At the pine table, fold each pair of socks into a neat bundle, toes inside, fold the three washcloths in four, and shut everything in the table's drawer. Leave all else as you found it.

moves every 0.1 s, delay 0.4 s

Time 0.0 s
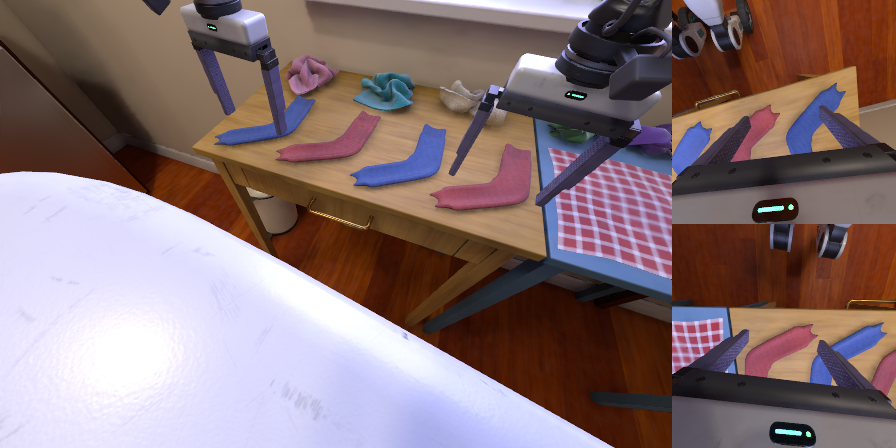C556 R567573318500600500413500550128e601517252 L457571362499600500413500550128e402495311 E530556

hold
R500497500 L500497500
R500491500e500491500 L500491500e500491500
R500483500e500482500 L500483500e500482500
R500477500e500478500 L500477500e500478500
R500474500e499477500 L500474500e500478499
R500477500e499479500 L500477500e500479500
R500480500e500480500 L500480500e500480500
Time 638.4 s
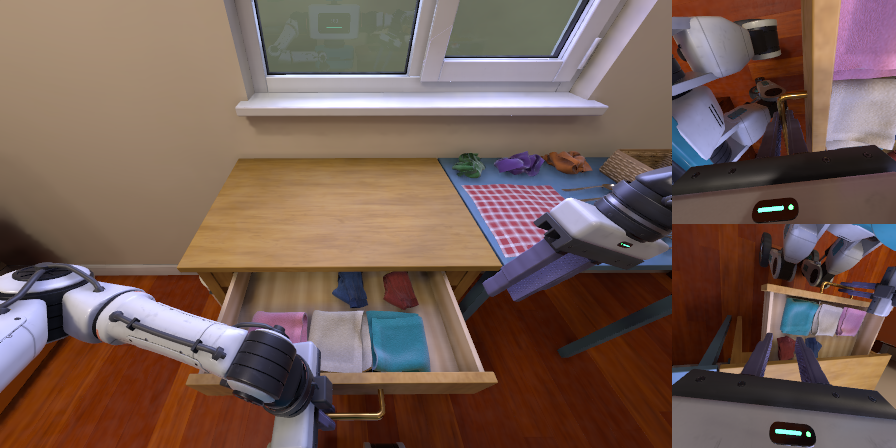C545 R568589298467594500406467500043e635529238 L495640262526596491499510600011e405571285 E500545

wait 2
L500499500
L500499503501502500500
L500499508502502500500
L500500513503502500500
L500500518504501500500
L500500520505501500500
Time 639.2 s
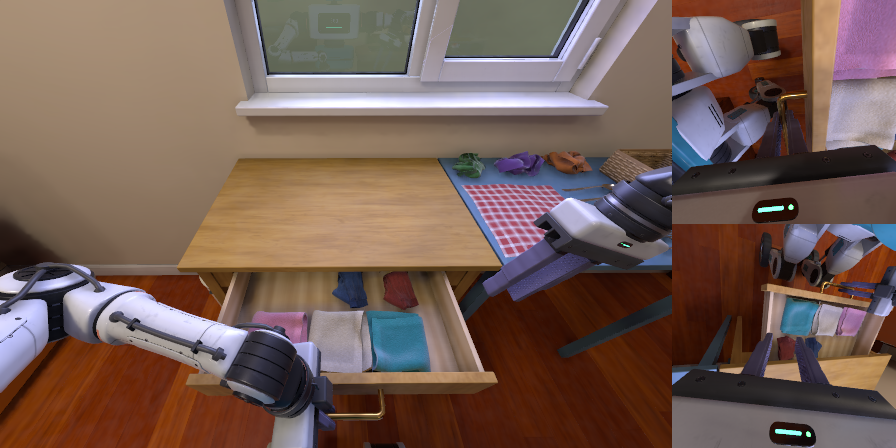C545 R568589298467594500406467500043e635529238 L495640262526596491499510600011e405571285 E500545

L501500522506501499500
L501500524507502499500
L501501525507502499500e499492504
L501501526507501499500
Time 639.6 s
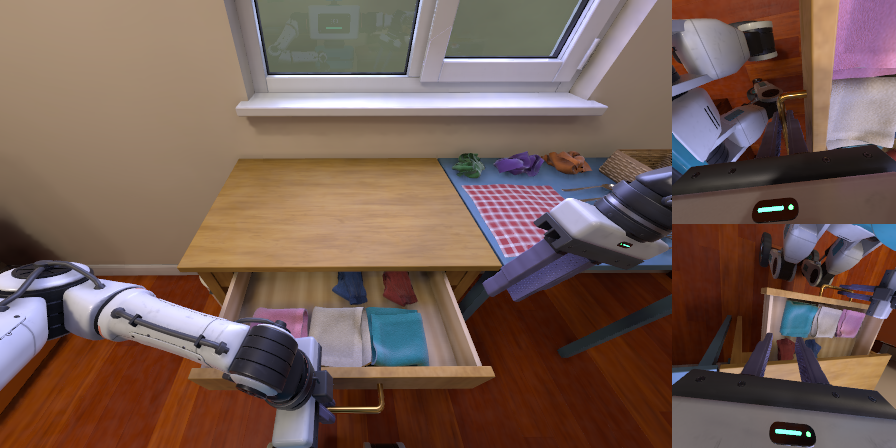C545 R568589298467594500406467500043e635529238 L495640265525596493500508600011e405570286 E500545

L501501528507501500500
L501501530508502500500
L501501530509502499500
L502501530509501499500
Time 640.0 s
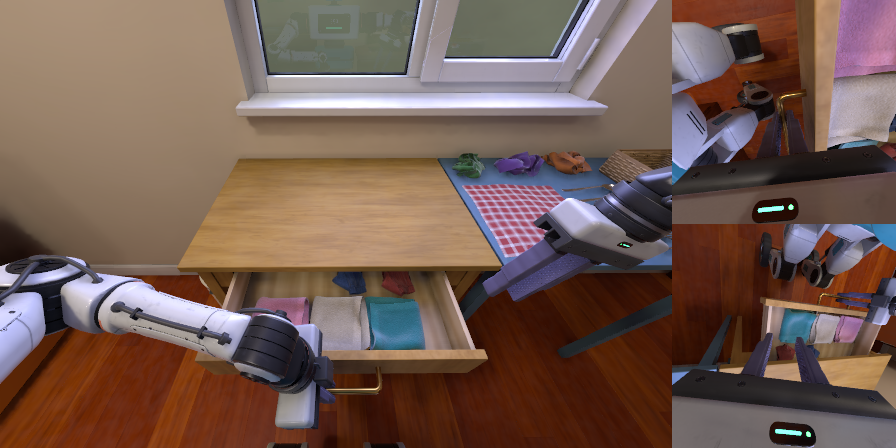C545 R568589298467594500406467500043e635529238 L495640273525597500500500600011e405568287 E500545

L502500531509501499500
L502500531510501499500
L502500531510501499500
L502500531509502500500
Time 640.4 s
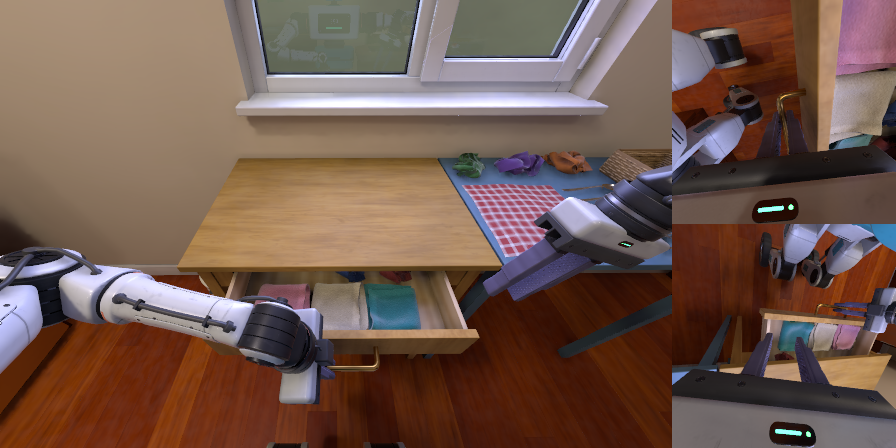C545 R568589298467594500406467500043e635529238 L495640283525596509501491600012e405566288 E500545

L502500531509502500500
L502500531509502499500
L502499529509502499500
L502499528509501499500e501496502
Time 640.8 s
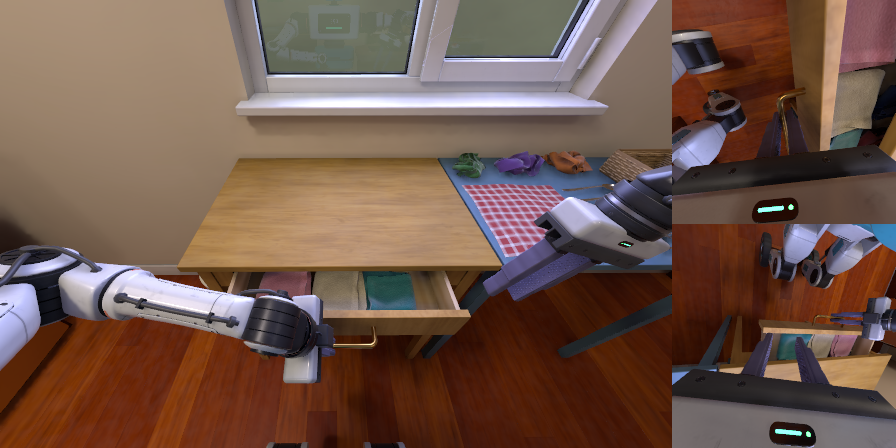C545 R568589298467594500406467500043e635529238 L495640295525595521500479598011e405565288 E500545

L502499528508501500500
L502499526508502500500
L503499525507502500500
L503499523505502499500
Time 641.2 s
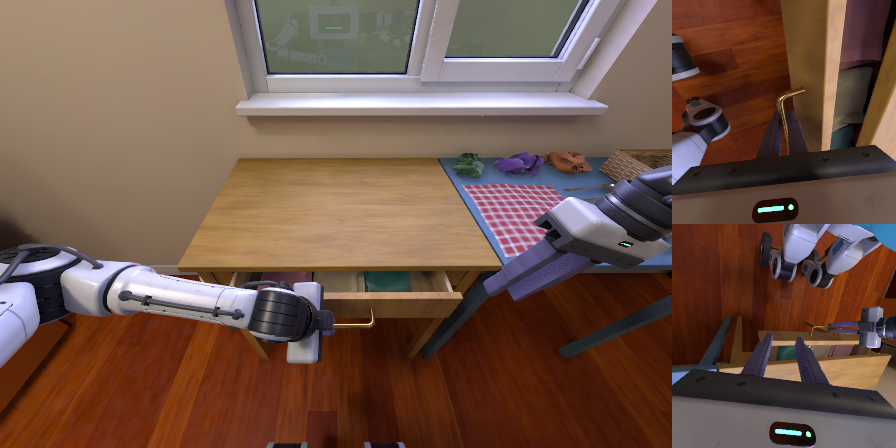C545 R568589298467594500406467500043e635529238 L495640306525592531501468595012e405565288 E500545

L503499521
L502499519503502500500
L502499517504502500500
L503499516
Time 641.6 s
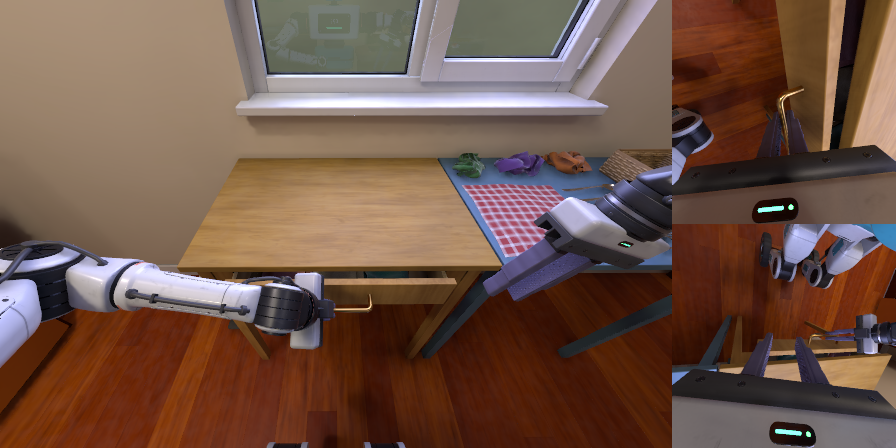C545 R568589298467594500406467500043e635529238 L495640315525588540500459591011e405564289 E500545

L503499513
L503499511502501500500
hold
hold
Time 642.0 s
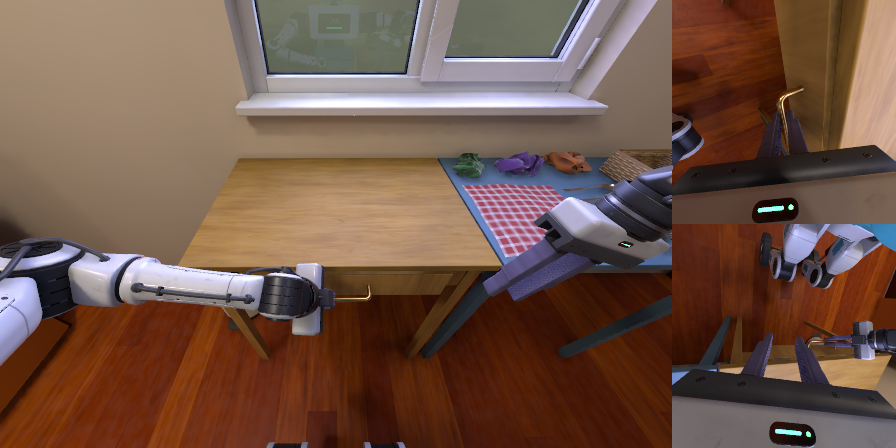C545 R568589298467594500406467500043e635529238 L495640322525587542501456590011e406563289 E500545

hold
L503499504
L503499506
L503499507
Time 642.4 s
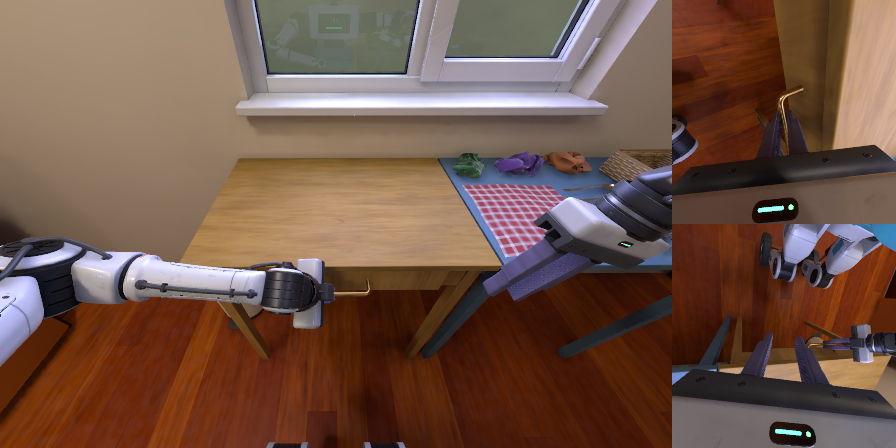C545 R568589298467594500406467500043e635529238 L495640325525586544500455589011e406563290 E500545

L503499507
L503499507
L503499508
L503499508
L503499507
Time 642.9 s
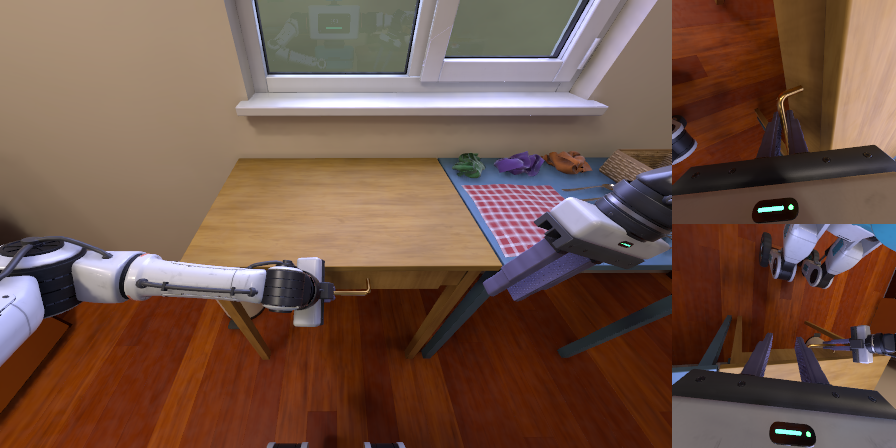C545 R568589298467594500406467500043e635529238 L495640326525586544500455589011e406563290 E500545

L503499507
L503499507
L503499507
L503499508
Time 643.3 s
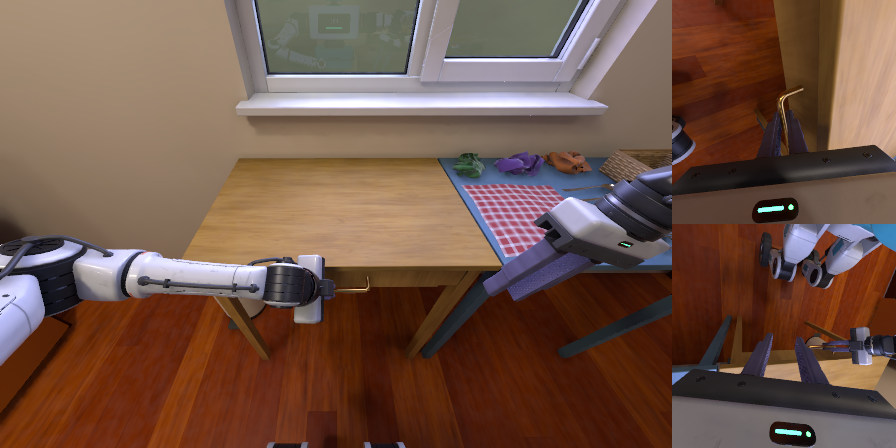C545 R568589298467594500406467500043e635529238 L495640328525586544500455589011e406563290 E500545

hold
hold
L503499508502502500515
hold
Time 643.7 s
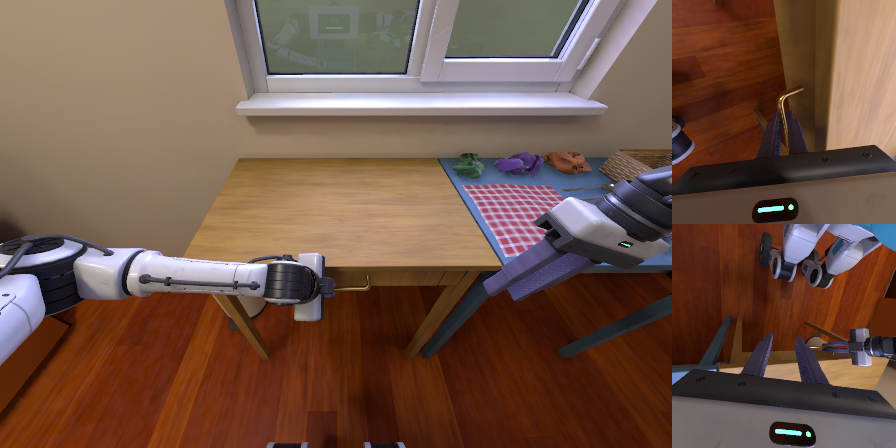C545 R568589298467594500406467500043e635529238 L495640329525587543500455589011e407563290 E500545

L503499507
R500500501500500500509 L502498506
L501492503
R500500500500500500518 L497487493
L495482489
R500500500500500500520 L493482488500500500507
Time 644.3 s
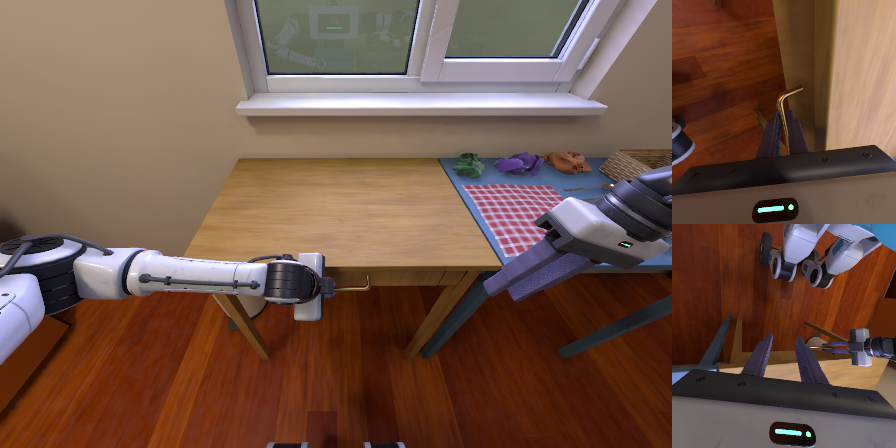C545 R568589298467594500406467500043e635529238 L496640329526586544501454589023e406562290 E500545

L490482485
R500500500500500500515 L487482482500500500507e485488495
L484481482
R500501500500500500507 L482482482499499500514
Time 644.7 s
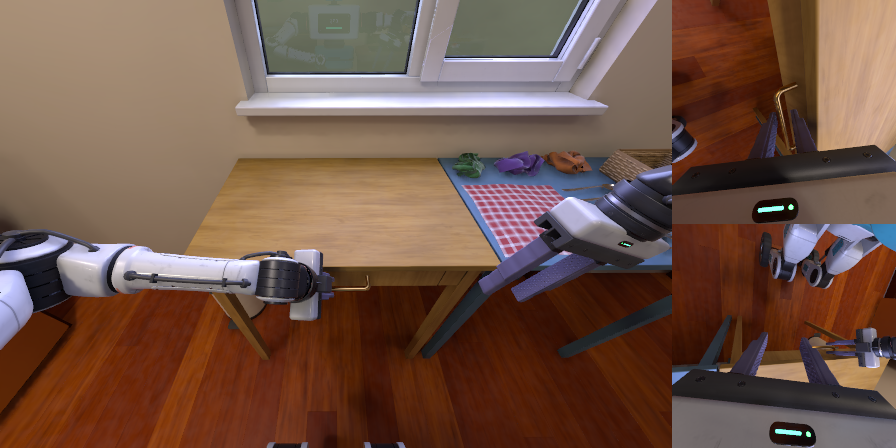C545 R568589298467594500406467500070e635529238 L494634326526586544502454589033e404560290 E500545

L479481482496495499500
R500500500500500500506 L478480483492492497515
L477480484490490497500
R500500500500500500506 L477480485490489497515
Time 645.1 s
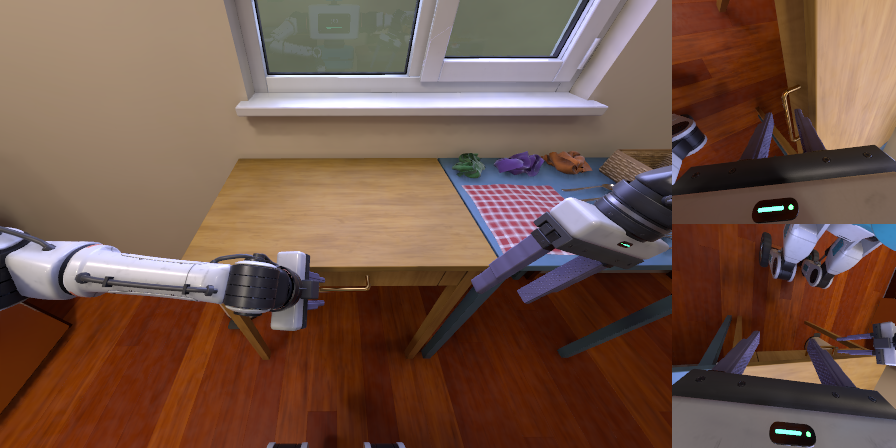C545 R568589298467594500406467500097e635529238 L488625319526586544502454589050e398556287 E500545

L476480485490489497500
R500500500500500500506 L475481486490490497513
L475481487490490497500
R500500500500500500506 L475481488490490497513
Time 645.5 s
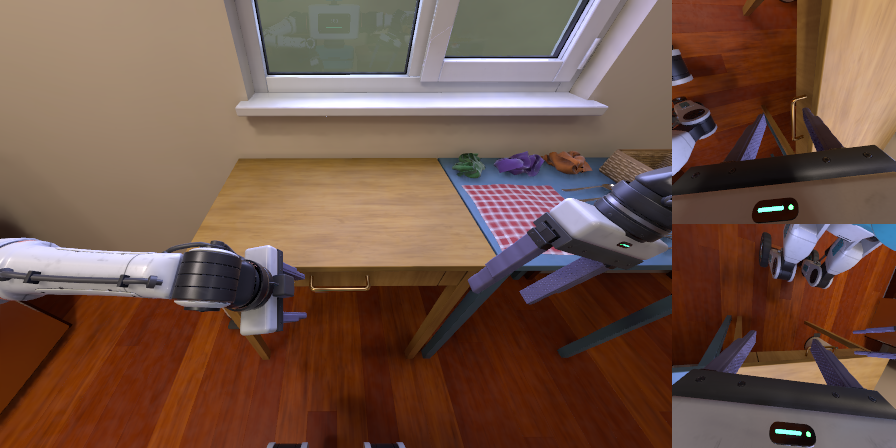C545 R568589298467594500406467500109e635529238 L478616311524589537488464593079e388550282 E500545

L476482490491491497500
R500500500500500500504 L477484492492491497510
L478485494492492498500
R500500500500500500503 L479486495493493498507
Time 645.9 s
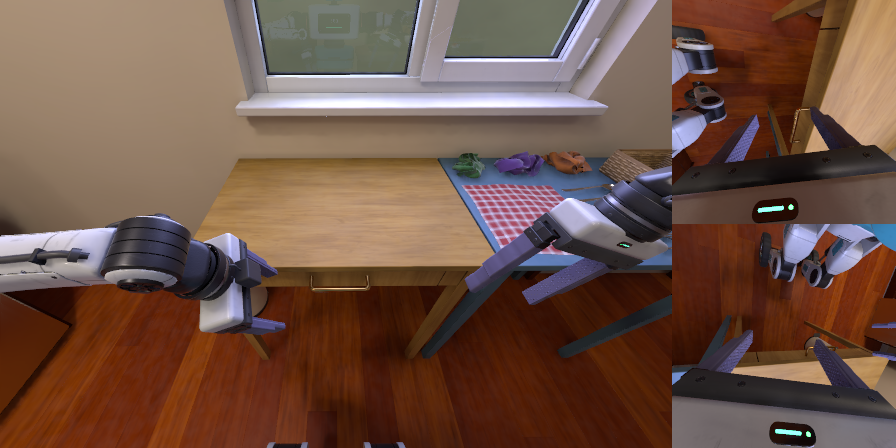C545 R568589298466594500406466500121e635529238 L467608305524593528472480594107e378544273 E500545

L481487496494493498500
L484489497495494498500
L491495498
L497499500
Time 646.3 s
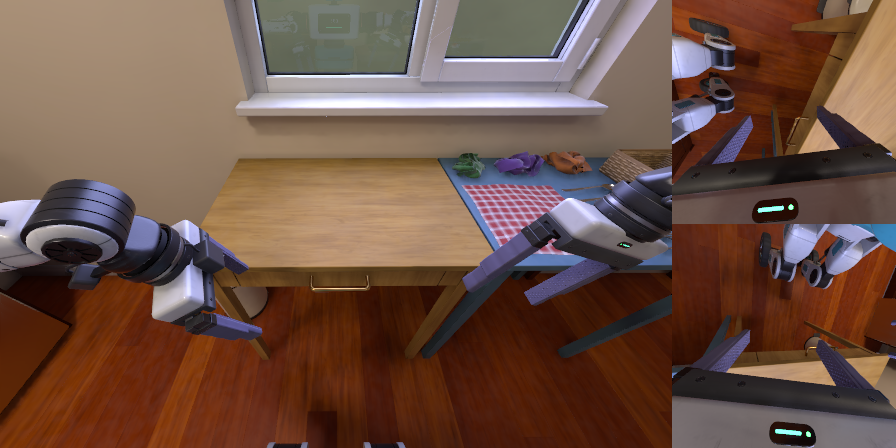C545 R568589298466594500406466500128e635529238 L457600301525595519459492591128e371540262 E500545

hold
hold
hold
hold
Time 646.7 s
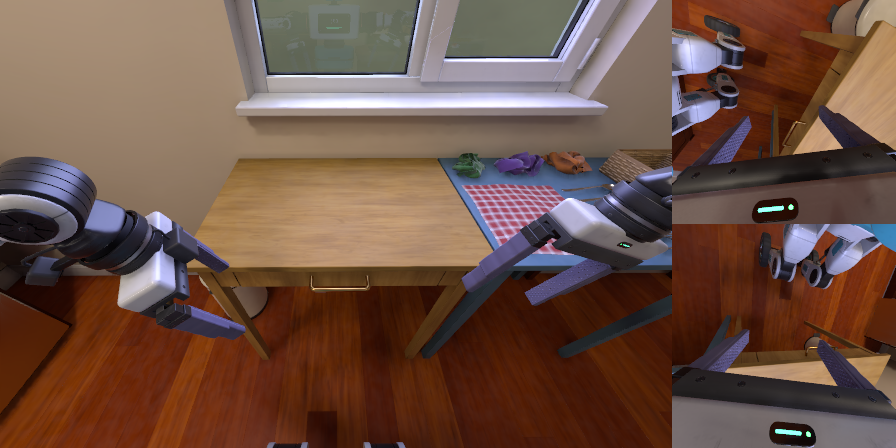C545 R568589298466594500406466500128e635529238 L451597300526595516453499588128e367538255 E500545

L500501501
hold
L500500501499500500500
hold
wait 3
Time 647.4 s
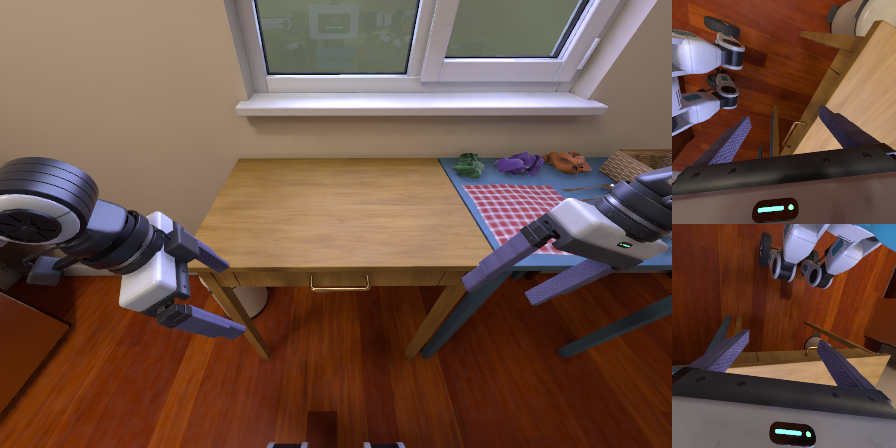C545 R568589298466594500406466500128e635529238 L451597300526595516453498588128e367538255 E500545

hold
hold
hold
hold
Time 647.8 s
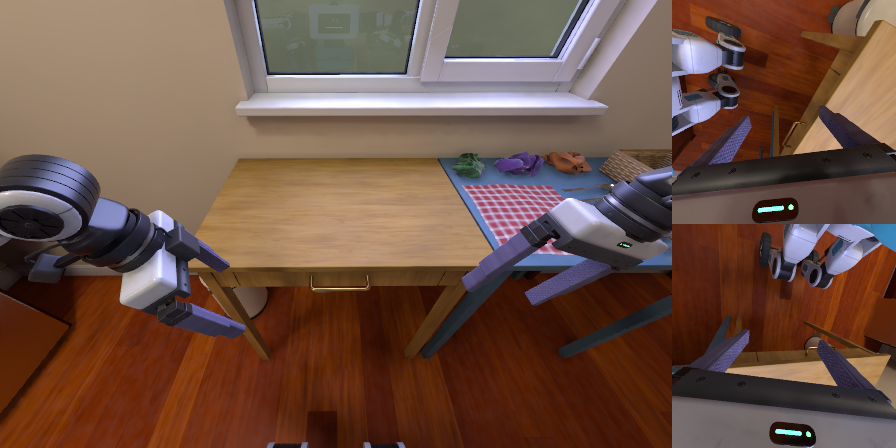C545 R568589298466594500406466500128e635529238 L451597301526595515453499588128e368538256 E500545

hold
hold
hold
hold
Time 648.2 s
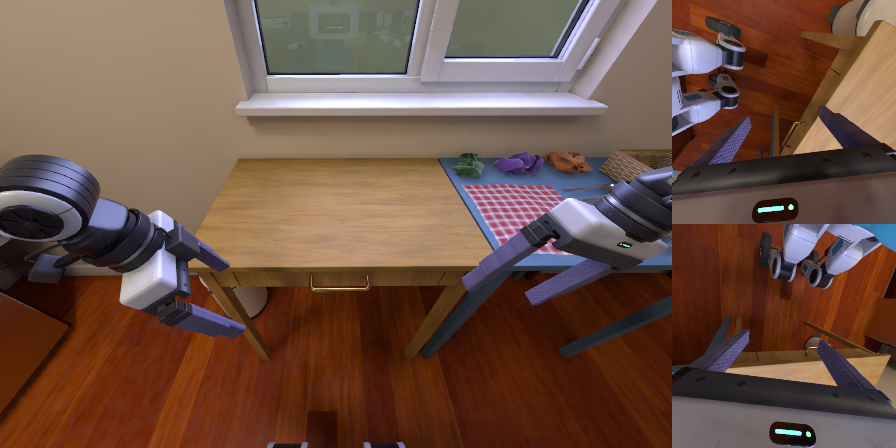C545 R568589298466594500406466500128e635529238 L451597301526595515453499588128e368538256 E500545

hold
hold
hold
hold
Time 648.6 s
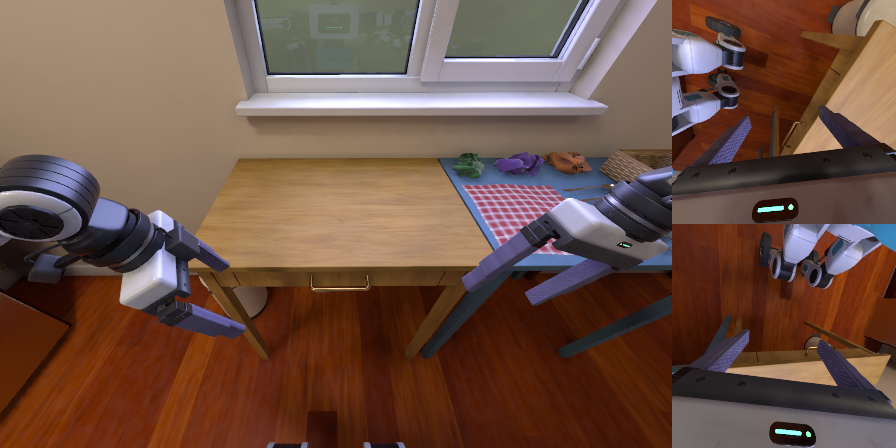C545 R568589298466594500406466500128e635529238 L451597301526595515453499588128e368538256 E500545

done
